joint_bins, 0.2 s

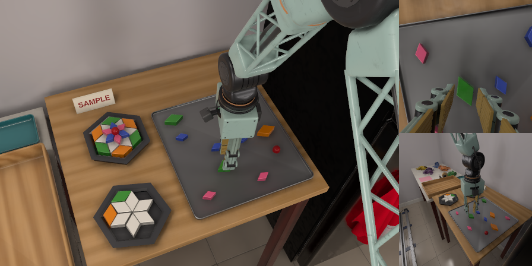R joints 2 38 115 0 27 -75, 721 -26 64, 0 0 -100, 96 -29 0, 40. Torso joints 149. Camera 184 319 1026, 53 -25 -81, -38 -92 4

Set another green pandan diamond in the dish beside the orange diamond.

128 129 128 129 127 125 58 128
